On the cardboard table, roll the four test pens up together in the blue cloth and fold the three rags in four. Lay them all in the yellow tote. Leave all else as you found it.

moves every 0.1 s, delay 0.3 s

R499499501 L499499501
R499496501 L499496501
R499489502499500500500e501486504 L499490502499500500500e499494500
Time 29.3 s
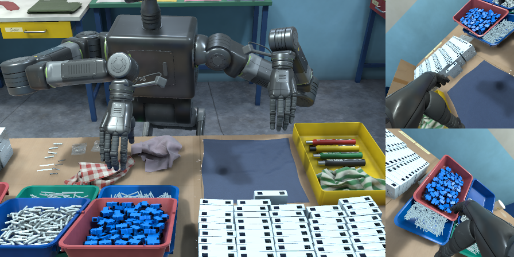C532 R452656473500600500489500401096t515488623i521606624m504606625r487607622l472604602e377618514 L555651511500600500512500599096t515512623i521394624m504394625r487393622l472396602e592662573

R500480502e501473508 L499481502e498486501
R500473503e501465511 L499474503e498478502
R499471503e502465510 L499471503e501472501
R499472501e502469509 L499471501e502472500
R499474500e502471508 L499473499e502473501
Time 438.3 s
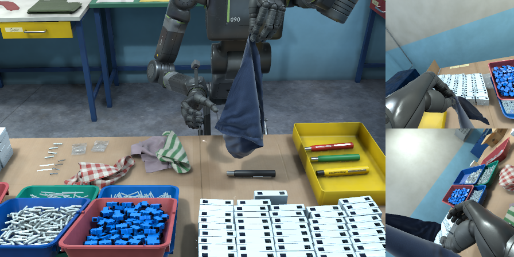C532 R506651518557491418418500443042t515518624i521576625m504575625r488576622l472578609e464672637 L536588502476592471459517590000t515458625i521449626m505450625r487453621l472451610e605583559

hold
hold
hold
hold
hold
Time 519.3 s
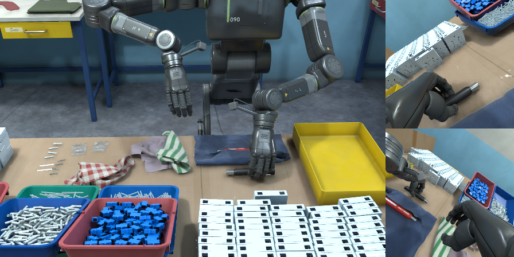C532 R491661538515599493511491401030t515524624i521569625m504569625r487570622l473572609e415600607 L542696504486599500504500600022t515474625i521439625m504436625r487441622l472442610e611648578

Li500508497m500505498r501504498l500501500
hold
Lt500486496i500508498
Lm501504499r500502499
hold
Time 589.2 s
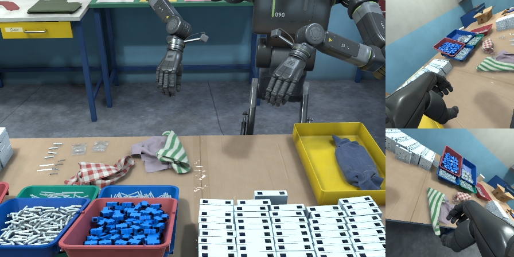C532 R479663574505599489466491406036t515522624i521572625m504572626r487573622l473575610e449595669 L559651536477597493549518585036t515478624i521427625m504428625r488428622l473425609e655635573

B498436563
B498435564
B497435564
B497436564
B497438561
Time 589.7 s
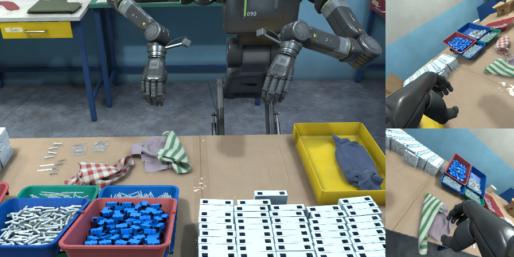C532 R467663557507599490488491401036t515522624i521572625m504572626r487573622l473575610e417595643 L554651538479597488529518594036t515478624i521427625m504428625r488428622l473425609e640635595

B498440559
B498445554
B498449551
B497454546
B497460540
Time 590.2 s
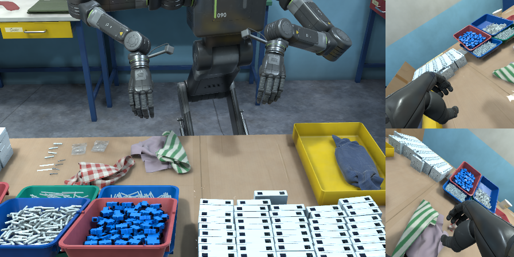C532 R460663536510599492512491401036t515522624i521572625m504572626r487573622l473575610e393595610 L549651538482597483506518598036t515478624i521427625m504428625r488428622l473425609e621635613

B498467533
B498474526
B498481519
B499488512
hold
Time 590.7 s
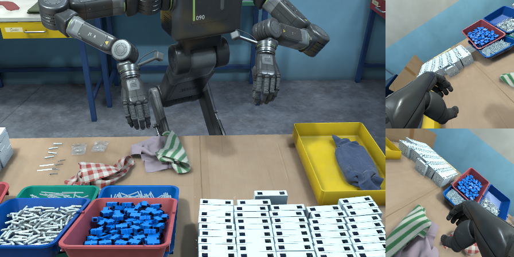C532 R458663524511599493525491404036t515522624i521572625m504572626r487573622l473575610e382596588 L546651537485597481493518598036t515478624i521427625m504428625r488428622l473425609e607635622

hold
hold
hold
hold
hold
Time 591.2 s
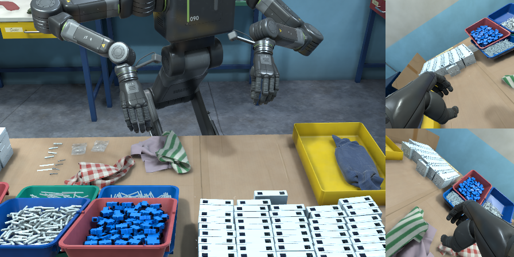C532 R459663521511599494527491404036t515522624i521572625m504572626r487573622l473575610e380596584 L546651537485597481490518598036t515478624i521427625m504428625r488428622l473425609e605635623

hold
hold
hold
hold
R501500503
